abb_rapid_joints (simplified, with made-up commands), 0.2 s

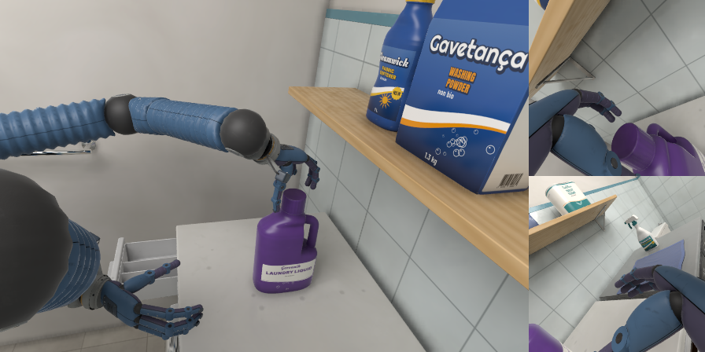R joints 117 9 -135 129 -146 116 54, 645 -26 161, 96 24 -10, 24 -97 0, 116, tips 15 -27 139, 23 111 142, 6 111 142, -11 112 137. L joints 97 25 -81 86 41 -95 80, 907 91 285, 23 11 -97, -87 -42 -26, 98, tips 15 15 142, 24 -98 142, 6 -98 142, -9 -32 71. Torso joints 346. Camera 646 -496 675, 26 84 -48, 96 -25 8
T_ROB_R: MoveAbsJ [116.9,8.5,-135.1,128.9,-146.0,116.0,54.1], v10, fine, tool0;
T_ROB_R: g_MoveTo 116.2;
T_ROB_R: Set_thumb [15.1,-27.0,138.7];
T_ROB_R: Set_index [23.0,110.8,142.2];
T_ROB_R: Set_middle [6.0,111.0,142.1];
T_ROB_R: Set_ring [-10.5,111.5,137.5];
T_ROB_L: MoveAbsJ [97.0,25.0,-80.8,86.4,40.8,-95.2,79.8], v10, fine, tool0;
T_ROB_L: g_MoveTo 98.4;
T_ROB_L: Set_thumb [15.3,15.4,141.6];
T_ROB_L: Set_index [23.9,-97.9,142.1];
T_ROB_L: Set_middle [5.9,-98.1,142.1];
T_ROB_L: Set_ring [-8.6,-31.5,70.6];
Set_torso [345.6];

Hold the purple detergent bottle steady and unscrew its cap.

T_ROB_R: MoveAbsJ [117.1,8.6,-135.0,129.0,-146.0,116.1,54.1], v10, fine, tool0;
T_ROB_R: Set_index [23.1,110.7,142.2];
T_ROB_R: Set_middle [6.1,110.9,142.1];
T_ROB_R: Set_ring [-10.6,111.5,137.5];
T_ROB_L: MoveAbsJ [96.7,25.2,-82.1,86.7,40.6,-94.6,81.2], v100, fine, tool0;
T_ROB_L: g_MoveTo 90.8;
T_ROB_L: Set_thumb [15.2,12.1,142.6];
T_ROB_L: Set_index [23.9,-93.8,142.2];
T_ROB_L: Set_middle [5.9,-94.1,142.1];
T_ROB_L: Set_ring [-8.7,-31.5,71.3];
Set_torso [344.4];
